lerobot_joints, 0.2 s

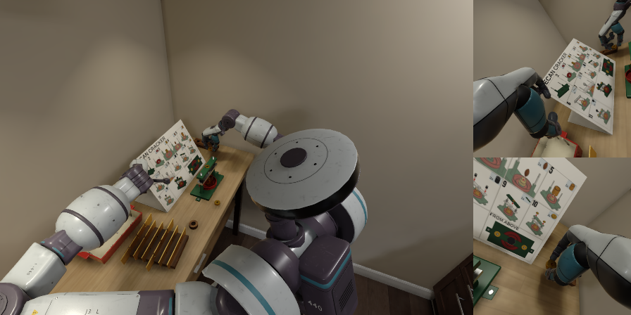R joints 78 54 -42 85 65 -66 1, 847 -415 96, 0 -1 -100, 95 31 0, 10, tips 21 38 153, 23 81 154, 9 55 80. L joints 119 52 -92 123 43 -56 59, 730 80 233, 33 -7 -94, -84 43 -32, 23, tips 24 -28 133, 25 -89 136, 9 -54 93. Torso joints 454. Base. Camera -61 406 1011, 51 -59 -63, -73 -68 6
{"right_j1.pos": 77.8, "right_j2.pos": 53.6, "right_j3.pos": -41.8, "right_j4.pos": 85.0, "right_j5.pos": 65.5, "right_j6.pos": -66.1, "right_j7.pos": 1.3, "right_grip.pos": 8, "right_thumb_x.pos": 21.2, "right_thumb_y.pos": 37.7, "right_thumb_z.pos": 153.0, "right_index_x.pos": 23.1, "right_index_y.pos": 80.9, "right_index_z.pos": 154.4, "right_middle_x.pos": 8.8, "right_middle_y.pos": 55.0, "right_middle_z.pos": 79.6, "left_j1.pos": 118.9, "left_j2.pos": 52.3, "left_j3.pos": -92.4, "left_j4.pos": 122.9, "left_j5.pos": 43.1, "left_j6.pos": -56.1, "left_j7.pos": 58.7, "left_grip.pos": 19, "left_thumb_x.pos": 24.1, "left_thumb_y.pos": -27.9, "left_thumb_z.pos": 132.9, "left_index_x.pos": 24.8, "left_index_y.pos": -88.7, "left_index_z.pos": 135.5, "left_middle_x.pos": 8.6, "left_middle_y.pos": -54.3, "left_middle_z.pos": 92.6, "t1.pos": 454.4, "forward.pos": 0.0, "left.pos": 0.0, "turn_left.pos": 0.0}

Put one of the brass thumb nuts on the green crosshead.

{"right_j1.pos": 79.1, "right_j2.pos": 56.3, "right_j3.pos": -41.8, "right_j4.pos": 90.8, "right_j5.pos": 69.1, "right_j6.pos": -68.8, "right_j7.pos": 1.3, "right_grip.pos": 0, "right_thumb_x.pos": 22.5, "right_thumb_y.pos": 51.3, "right_thumb_z.pos": 148.9, "right_index_x.pos": 24.9, "right_index_y.pos": 68.0, "right_index_z.pos": 150.9, "right_middle_x.pos": 8.8, "right_middle_y.pos": 55.5, "right_middle_z.pos": 78.9, "left_j1.pos": 119.2, "left_j2.pos": 52.3, "left_j3.pos": -92.3, "left_j4.pos": 123.0, "left_j5.pos": 43.3, "left_j6.pos": -56.2, "left_j7.pos": 58.7, "left_grip.pos": 19, "left_thumb_x.pos": 24.2, "left_thumb_y.pos": -28.0, "left_thumb_z.pos": 132.9, "left_index_x.pos": 24.7, "left_index_y.pos": -89.4, "left_index_z.pos": 135.4, "left_middle_x.pos": 8.6, "left_middle_y.pos": -54.5, "left_middle_z.pos": 92.2, "t1.pos": 452.9, "forward.pos": -0.1, "left.pos": -0.1, "turn_left.pos": 0.0}
